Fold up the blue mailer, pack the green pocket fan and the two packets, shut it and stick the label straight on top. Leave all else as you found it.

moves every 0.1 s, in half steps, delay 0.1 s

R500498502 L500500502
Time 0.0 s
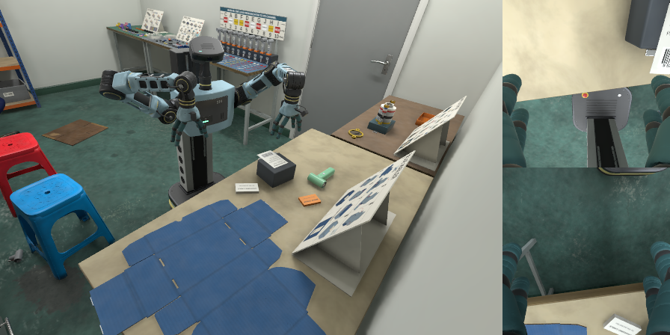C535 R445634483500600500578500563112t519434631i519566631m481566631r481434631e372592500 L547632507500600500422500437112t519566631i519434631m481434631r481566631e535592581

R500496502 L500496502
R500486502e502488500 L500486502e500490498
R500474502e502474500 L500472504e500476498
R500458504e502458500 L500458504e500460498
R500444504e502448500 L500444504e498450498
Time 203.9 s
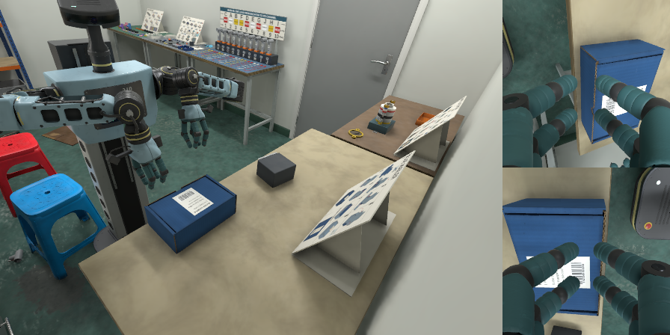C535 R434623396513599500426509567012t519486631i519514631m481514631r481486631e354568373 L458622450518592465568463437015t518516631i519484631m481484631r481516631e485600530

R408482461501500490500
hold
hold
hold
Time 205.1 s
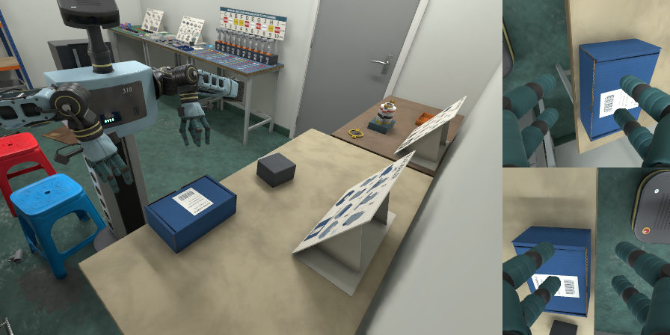C535 R414616387520598501427514567063t519460632i519538632m481538632r481462632e329572371 L458619450518592465568463437065t518542632i519461632m481460632r481540632e486599529

hold
hold
hold
L498498502
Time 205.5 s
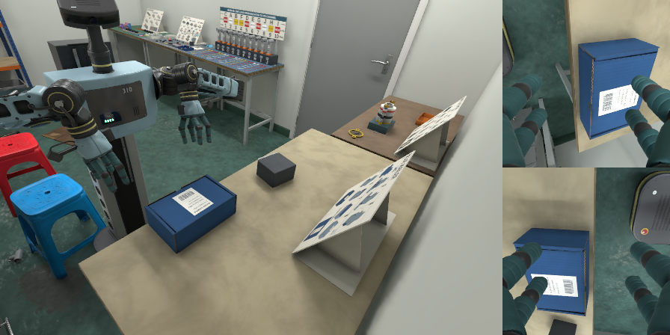C535 R413614387520598501427514567079t519453631i519547631m481547631r481453631e328572371 L458618450518592465568463437080t518548631i519452631m481452631r481548631e486598529

hold
L500498502
L500498502
hold
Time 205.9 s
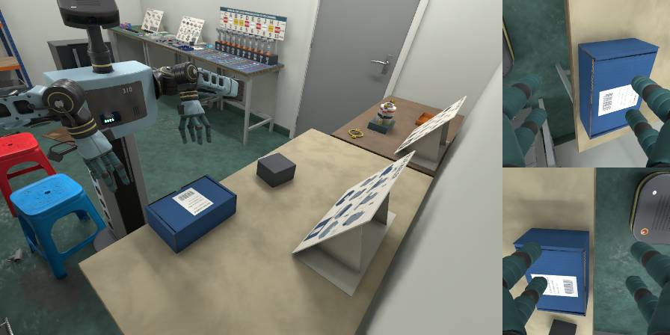C535 R413614387520598501427514567079t519453631i519548631m481548631r481453631e328572371 L458618450518592465568463437080t518548631i519452631m481452631r481548631e486598529

hold
hold
hold
hold
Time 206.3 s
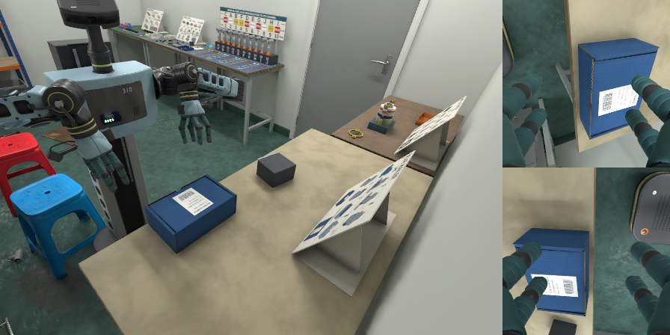C535 R413614387520598501427514567079t519453631i519548631m481548631r481453631e328572371 L458618450518592465568463437080t518548631i519452631m481452631r481548631e486598529

done
